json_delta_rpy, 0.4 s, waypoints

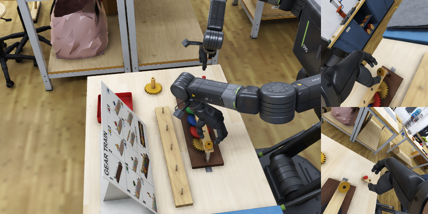R 410 -231 141, -1 -1 -100, -13 -99 1, 38, tips 15 21 124, 23 73 125, 6 73 125, -10 40 63, -22 39 58. L 478 186 139, -1 1 -100, 87 -49 -1, 37, tips 15 -21 124, 24 -73 125, 6 -73 125, -10 -40 66, -22 -39 60. Base. Camera 735 971 1084, -8 -71 -70, -99 13 -2

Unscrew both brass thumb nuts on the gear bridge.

{"right": {"position": {"x": 70.7, "y": 48.9, "z": -0.4}, "rotation": {"roll": 0.2, "pitch": -0.4, "yaw": -12.3}, "thumb": {"thumb_x": 0.1, "thumb_y": -0.1, "thumb_z": 0.0}, "index": {"index_x": -0.1, "index_y": -0.6, "index_z": 0.0}, "middle": {"middle_x": 0.0, "middle_y": 0.4, "middle_z": 0.0}, "ring": {"ring_x": 0.0, "ring_y": 0.0, "ring_z": 2.6}, "little": {"little_x": 0.0, "little_y": 0.0, "little_z": 2.0}}, "left": {"position": {"x": 1.1, "y": 1.3, "z": 0.0}, "rotation": {"roll": -0.1, "pitch": 0.0, "yaw": 0.0}, "thumb": {"thumb_x": 0.1, "thumb_y": 0.3, "thumb_z": 0.1}, "index": {"index_x": -0.3, "index_y": 0.3, "index_z": -0.3}, "middle": {"middle_x": 0.0, "middle_y": -0.2, "middle_z": 0.1}, "ring": {"ring_x": 0.0, "ring_y": -0.7, "ring_z": -0.4}, "little": {"little_x": 0.3, "little_y": -0.3, "little_z": -0.4}}, "base": {"forward": 0.0, "left": 0.1, "turn_left": 0.0}}
